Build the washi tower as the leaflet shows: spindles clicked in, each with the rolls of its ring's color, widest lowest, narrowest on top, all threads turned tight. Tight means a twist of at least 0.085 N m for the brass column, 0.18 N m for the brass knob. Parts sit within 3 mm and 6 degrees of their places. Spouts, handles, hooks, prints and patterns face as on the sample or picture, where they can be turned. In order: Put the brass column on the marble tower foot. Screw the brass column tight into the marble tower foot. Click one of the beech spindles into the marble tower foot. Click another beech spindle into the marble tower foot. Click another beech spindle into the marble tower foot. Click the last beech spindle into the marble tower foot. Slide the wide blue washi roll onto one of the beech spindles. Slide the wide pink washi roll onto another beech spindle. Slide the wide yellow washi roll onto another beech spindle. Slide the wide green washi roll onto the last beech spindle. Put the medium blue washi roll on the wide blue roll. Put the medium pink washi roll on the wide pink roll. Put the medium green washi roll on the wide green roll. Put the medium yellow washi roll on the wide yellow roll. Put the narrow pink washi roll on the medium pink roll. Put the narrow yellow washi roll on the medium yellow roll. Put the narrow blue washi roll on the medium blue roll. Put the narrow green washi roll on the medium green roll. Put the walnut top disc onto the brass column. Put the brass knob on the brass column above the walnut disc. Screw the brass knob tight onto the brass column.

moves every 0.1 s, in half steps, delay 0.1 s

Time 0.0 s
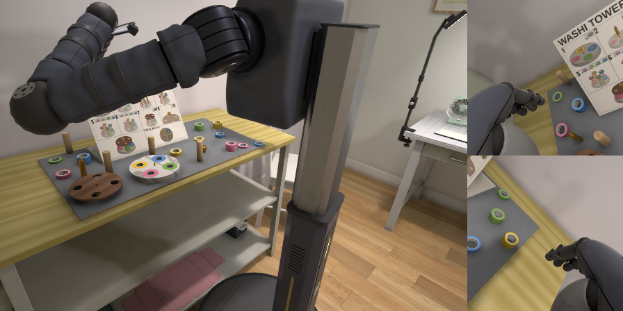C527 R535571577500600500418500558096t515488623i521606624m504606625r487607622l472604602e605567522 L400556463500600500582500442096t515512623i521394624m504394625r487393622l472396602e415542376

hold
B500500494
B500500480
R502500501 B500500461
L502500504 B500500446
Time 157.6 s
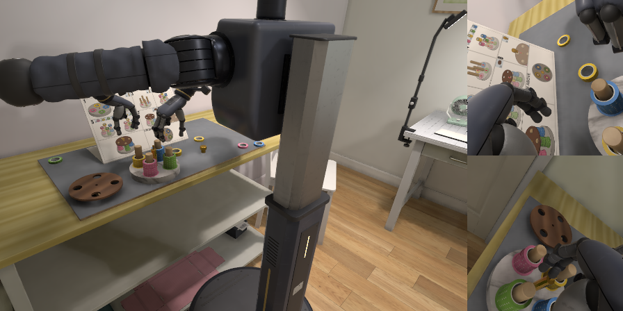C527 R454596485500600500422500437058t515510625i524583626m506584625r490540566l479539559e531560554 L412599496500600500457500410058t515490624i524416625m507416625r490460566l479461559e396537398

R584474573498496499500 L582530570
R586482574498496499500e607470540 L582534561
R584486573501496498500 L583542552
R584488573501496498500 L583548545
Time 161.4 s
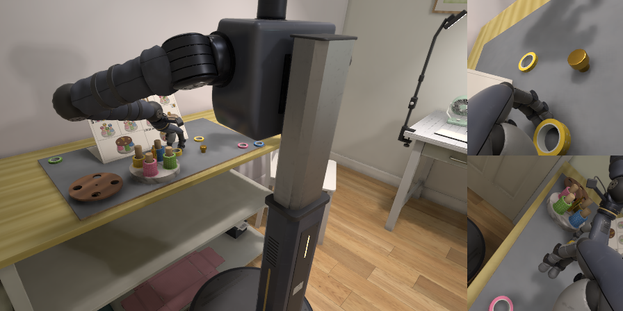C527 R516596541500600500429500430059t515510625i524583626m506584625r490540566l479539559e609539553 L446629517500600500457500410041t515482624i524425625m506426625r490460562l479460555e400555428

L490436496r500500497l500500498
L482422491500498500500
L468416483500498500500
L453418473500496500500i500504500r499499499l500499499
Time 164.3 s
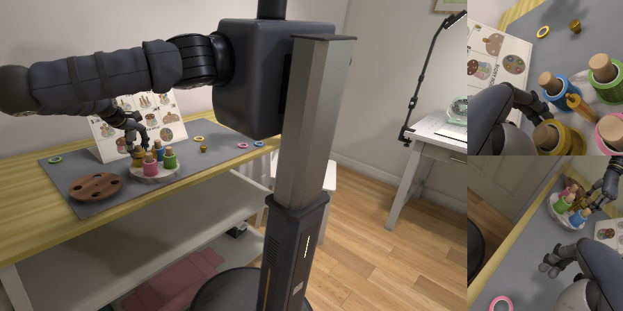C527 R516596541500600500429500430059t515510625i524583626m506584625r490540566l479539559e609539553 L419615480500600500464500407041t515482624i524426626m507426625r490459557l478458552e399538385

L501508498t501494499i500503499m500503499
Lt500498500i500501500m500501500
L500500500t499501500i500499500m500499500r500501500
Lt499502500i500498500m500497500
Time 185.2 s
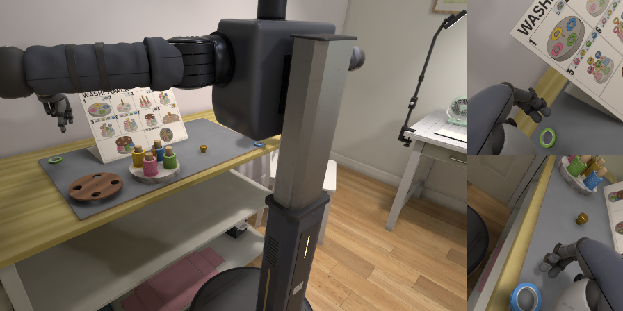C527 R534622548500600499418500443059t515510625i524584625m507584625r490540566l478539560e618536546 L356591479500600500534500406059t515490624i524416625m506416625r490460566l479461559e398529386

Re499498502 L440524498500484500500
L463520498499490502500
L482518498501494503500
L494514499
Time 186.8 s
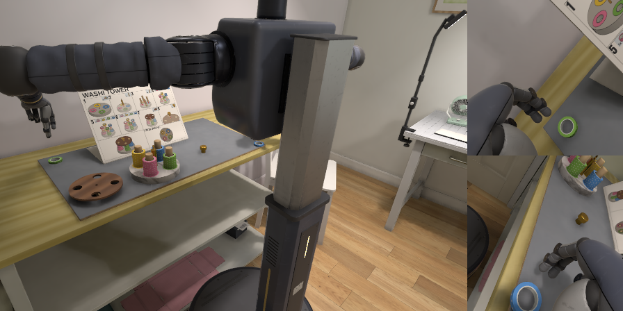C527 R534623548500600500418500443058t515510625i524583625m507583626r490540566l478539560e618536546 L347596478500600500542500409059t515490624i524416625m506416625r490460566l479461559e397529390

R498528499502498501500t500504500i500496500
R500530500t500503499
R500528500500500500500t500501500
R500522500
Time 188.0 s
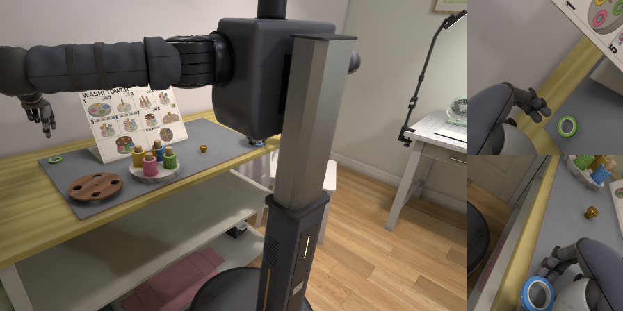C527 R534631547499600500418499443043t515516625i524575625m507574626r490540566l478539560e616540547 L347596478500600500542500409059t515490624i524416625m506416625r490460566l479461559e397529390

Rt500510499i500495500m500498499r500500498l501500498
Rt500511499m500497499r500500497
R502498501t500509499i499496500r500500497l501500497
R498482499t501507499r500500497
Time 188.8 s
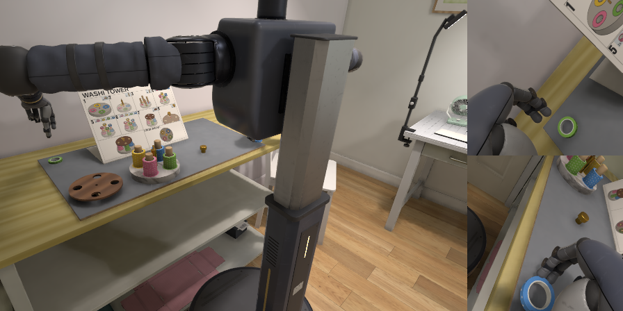C527 R528621544500600500416500446041t515518625i524574626m507574626r490540560l479539554e616538547 L347596478500600500542500409059t515490624i524416625m506416625r490460566l479461559e397529390

R419454457500510500500
R415460454500510500500
R414464453500512500500r499501499l500501499e444530533
R414466453500512500500
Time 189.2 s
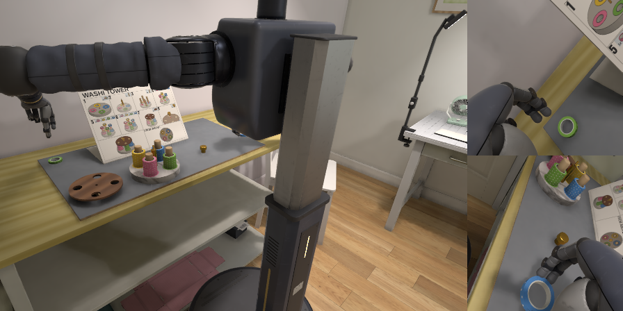C527 R511613535500600500412500453041t515518625i524574625m507574626r490541559l479540553e607544553 L347596478500600500542500409059t515490624i524416625m506416625r490460566l479461559e397530390

R412468452500512500500
R412472452499512502500r500501499
R412474452499512502500
R412474452500512500500
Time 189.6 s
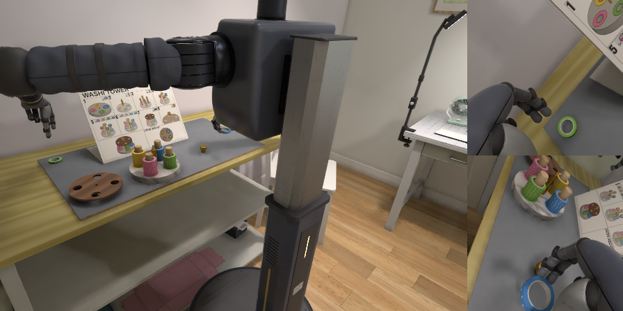C527 R491606525500600500408500460041t515518625i524574625m507574626r490542558l478541552e589552559 L347596478500600500542500409059t515490624i524416625m506416625r490460566l479461559e397530390

R410476451500512500500
R410478451500512500500
R410482451500512500500e387524500
R410484451500512500500
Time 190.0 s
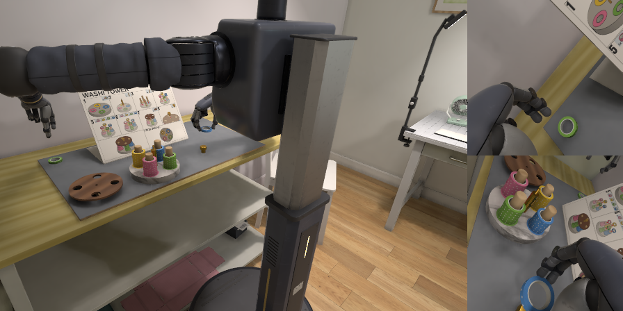C527 R472602514500600500405500468041t515518625i524574625m507574626r490542558l478541552e564560561 L347596478500600500542500409059t515490624i524416625m506416625r490460566l479461559e397530390

R410486451500510500500
R410488451499510502500
R410490451499512502500
R410496451502512501500
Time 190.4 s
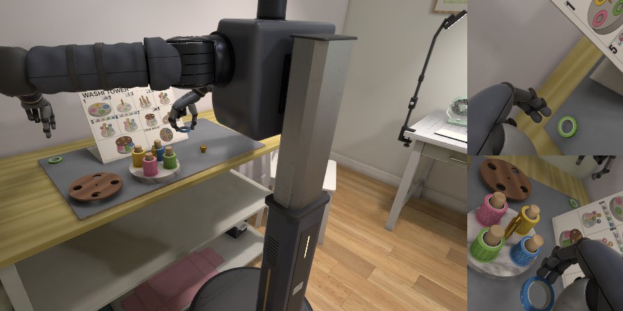C527 R452599503500600499403500476041t515518625i524574625m507574626r490542558l478541552e541563555 L347596478500600500542500409059t515490624i524416625m506416625r490460566l479461559e397530390

R412500452502510501500
R425508458500510500500
R442512469500508500500
R467516482
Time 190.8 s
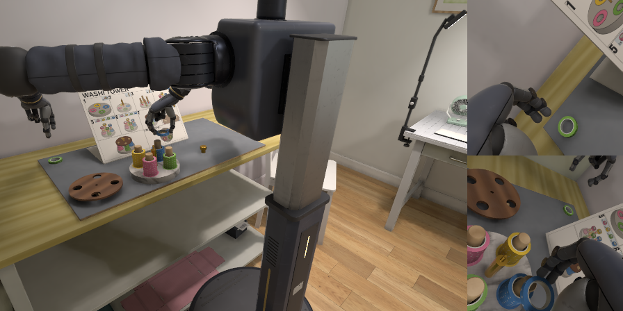C527 R436601494501600500401501483041t515518625i524574625m507574626r490542558l478541552e523565546 L347596478500600500542500409059t515490624i524416625m506416625r490460566l479461559e397530390

R484516492501502503500
R495510497501502503500
R500504500
hold
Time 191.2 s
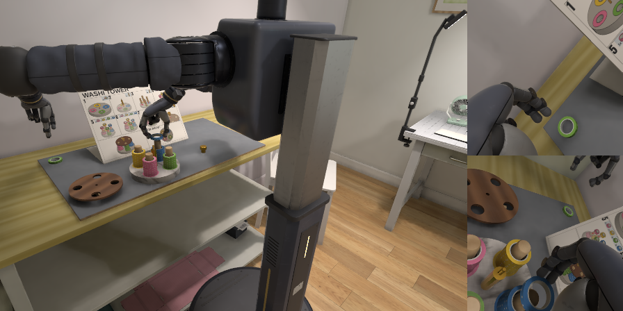C527 R434603493500600500401500485041t515518625i524574625m507574626r490542558l478541552e522566544 L347596478500600500542500409059t515490624i524416625m506416625r490460566l479461559e397530390

hold
R500504500
R501508503
R502514501e502500501
R502520501
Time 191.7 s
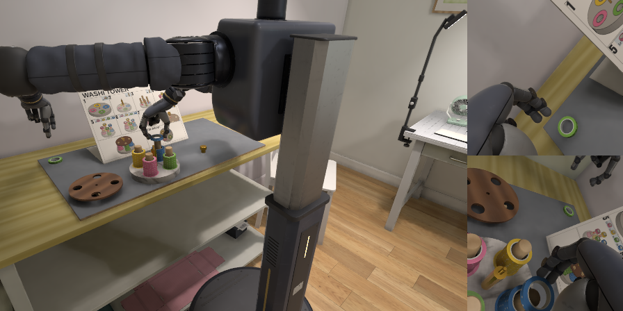C527 R434604493500600500401500484041t515518625i524574625m507574626r490542558l478541552e522567544 L347596478500600500542500409059t515490624i524416625m506416625r490460566l479461559e397530390

R500524500
R500526500
R502526501
R502524501
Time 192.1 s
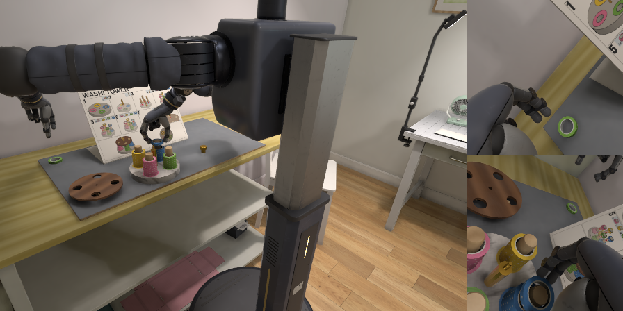C527 R434609493500600500401500484041t515518625i524574625m507574626r490542558l478541552e523569544 L347596478500600500542500409059t515490624i524416625m506416625r490460566l479461559e397530390

R500516500
R500508500t501506499m500497499
R500504500t500502500i500499500m500499500
R500502500500502500500t500499500i500501500m500501500
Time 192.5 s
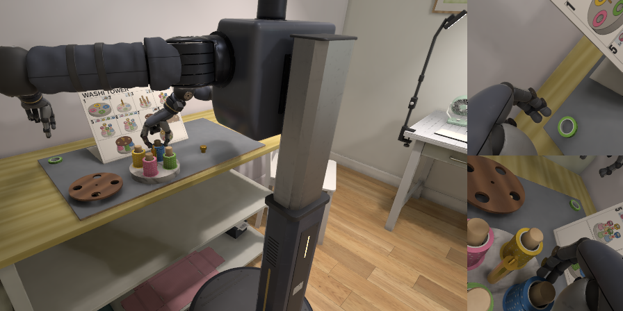C527 R434613493500600500401500484041t515518624i524574625m507574625r490542558l478541552e524570543 L347596478500600500542500409059t515490624i524416625m506416625r490460566l479461559e397530390

Rt500498500i500503500m500503500
Rt500497500i500504500m500504500
Rt500496500i500504500m500505500
Rt500496500i500504500m500505500r500498503l500499503
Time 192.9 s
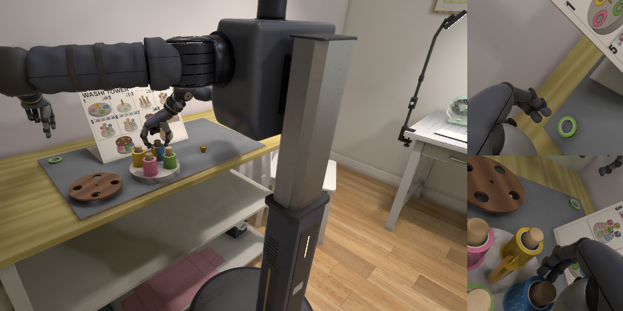C527 R434613493500600500401500485047t515515625i524577625m507578626r490542558l478541552e524570543 L347596478500600500542500409059t515490624i524416625m506416625r490460566l479461559e397530390

Rr500497504l500499504
R502496501t500499500r500499506l500499503 L499500502
R502478501 L490502513
R502458501r500501503l501500502 L480510525
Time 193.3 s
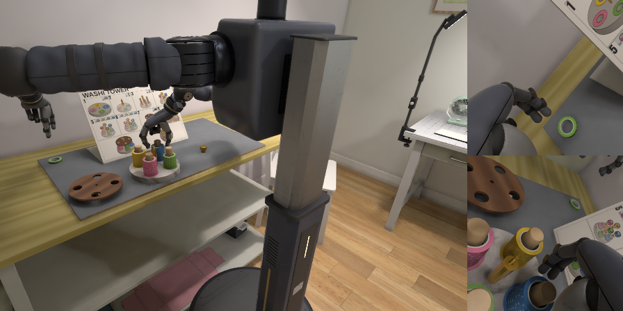C527 R434612493500600500401500485054t515512625i524581625m507582626r490540563l478540556e524570543 L347596478500600500542500409059t515490624i524416625m506416625r490460566l479461559e397530392

R503436507r500500502 L471532536
R511424516r500500502 L466554543
R531426538l500500502 L466572543
R550438559e548460551 L471580539
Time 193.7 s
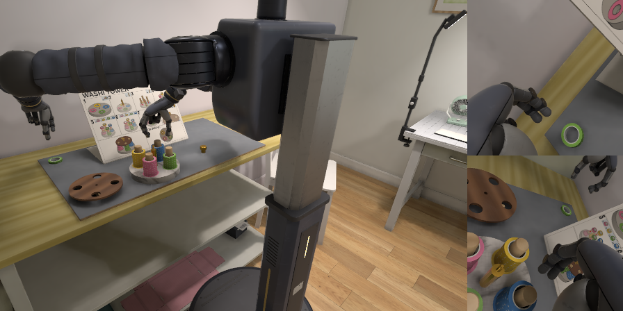C527 R435598496500600500401500485054t515512625i524581625m507582626r490540566l479540558e525563548 L340605486501600500542500409059t515490624i524416625m506416625r490460566l479461559e395536405

R562448574 L480574528
R565454578 L488562516
R565460578 L493544507
R565464578 L496528502
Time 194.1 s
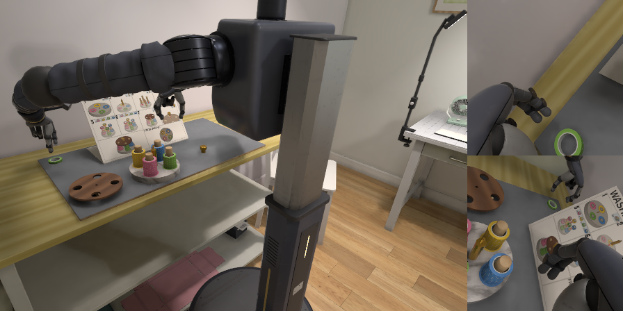C527 R448587512500600500401500485054t515512625i524581625m507582626r490540566l478540559e541556559 L336620492501600500542499409059t515490624i524416625m506416625r490460566l479461559e396545416

R565468578 L498514499
R566470579
R567474582
R567476582
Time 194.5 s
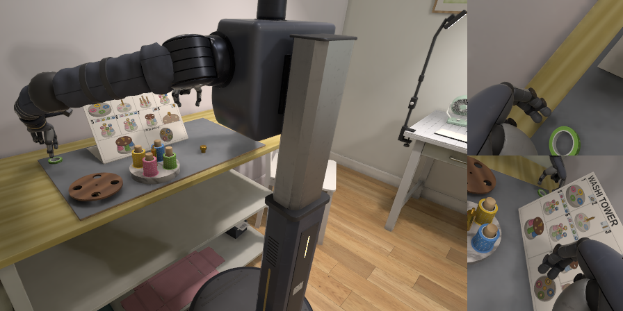C527 R462580529500600500401500485054t515512625i524581625m507582626r490540566l478540559e560551564 L336622492500600500542500409059t515490624i524416625m506416625r490460566l479461559e396546417

R567478582
R567480582
R567484582
R565488581e572474491
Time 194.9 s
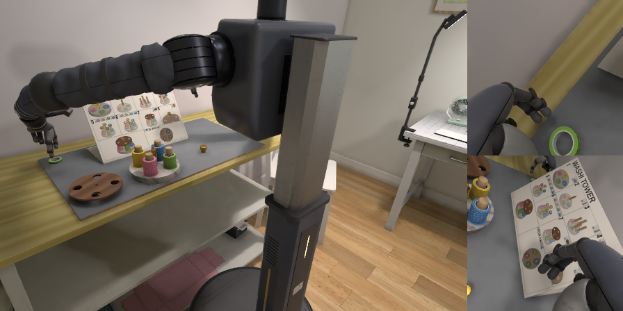C527 R477576547500600500401500485054t515512625i524581625m507582626r490540566l478540559e579546564 L336622492500600500542500409059t515490624i524416625m506416625r490460566l479461559e396546416

R557492571e558478489
R545496556e544486490
R531502538e530488493 L500500500
R518504523e515496495
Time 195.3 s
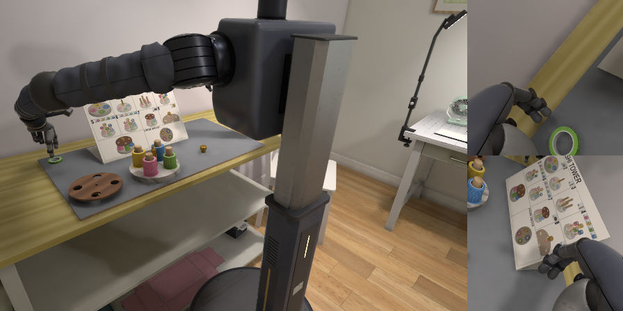C527 R488574561500600500401500485054t515512625i524581625m507582626r490540566l478540559e590543562 L336622492500600500542500409059t515490624i524416625m506416625r490460566l479461559e396546417

R508502510e504502498
hold
hold
hold
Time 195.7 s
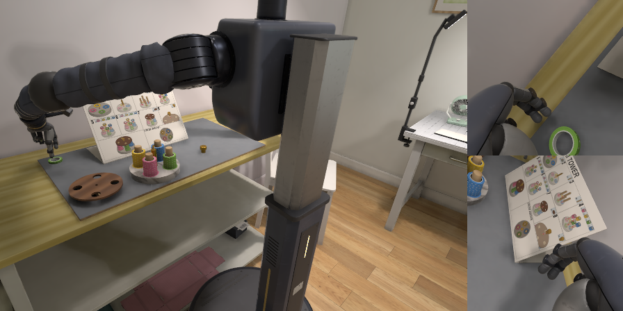C527 R490575563500600500401500485054t515512625i524581625m507582626r490540566l478540559e590543561 L336622492500600500542500409059t515490624i524416625m506416625r490460566l479461559e396546416

L500510500t501498500i500501500m500501500
L499520502502502501500t501493500i500503500m500503500r500500499l500499499
L499528502t500498500i500501500m500501500r500500501l501500500
L497530501t500495500i500503500m500503500r500500499l500500499
L500528500t500499500r500500501l500500501
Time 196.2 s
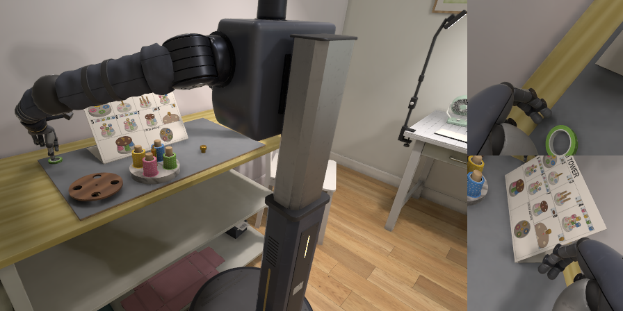C527 R490575563500600500401500485054t515512625i524581625m507582626r490540566l478540559e590543561 L336627492500600501541501409053t515486624i524418625m506418625r490460566l479461559e397550419

L500522500t500496500r500500499l501500500
L500514500t500501500m500501500r500500501l500500501
L500506500t500497500i500504500m500504500
L500504500t500496500i500505500m500505500
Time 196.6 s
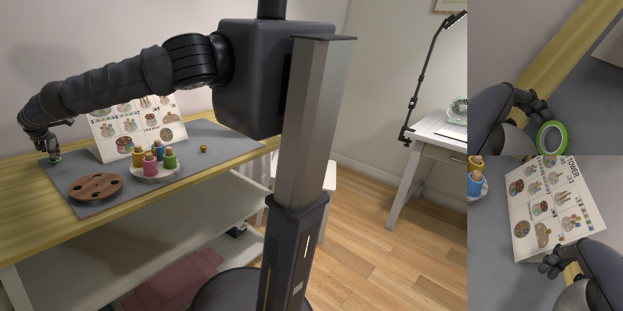C527 R490575563500600500401500485054t515512625i524581625m507582626r490540566l478540559e590543561 L335631492500600501541501409049t515484624i524420625m506420625r490460566l479461559e398552421

Li500505500m500505500
Li500505500m500505500
Lt499500500i500505500m500505500
Li500501500m500501500
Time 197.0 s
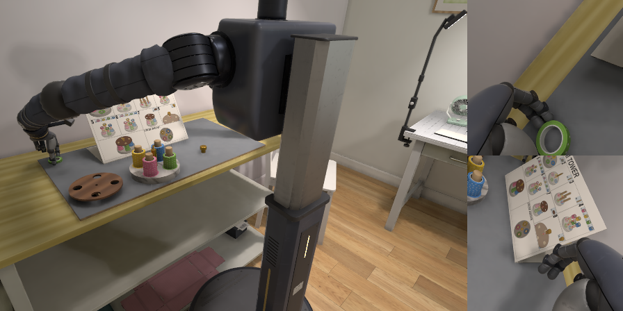C527 R490575563500600500401500485054t515512625i524581625m507582626r490540566l478540559e590543561 L335631492500600501541501409042t515483624i524426626m506426626r490460566l478461560e398552421

Lt500494499i500501499m500502499r500500499l501500499
Lt500490499i500502499m500502499r500500497l501500497
hold
L500500500t500492499i499503500r500500497l501500497
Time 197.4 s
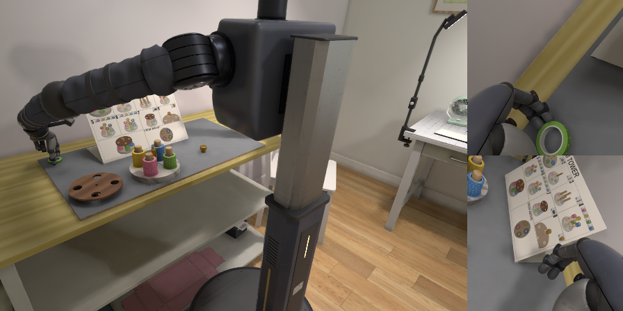C527 R490575563500600500401500485054t515512625i524581625m507582626r490540566l478540559e590543561 L336631492500600501541501409042t515483624i524427625m506427625r490460564l479461558e398552421

L503484499500502500500t500492499m500503499r500500497l501500497
L508464495500506500500i499504500r500500497
L527450479500516500500m500504499r500500497l500500498
L553448464500526500500e490458418
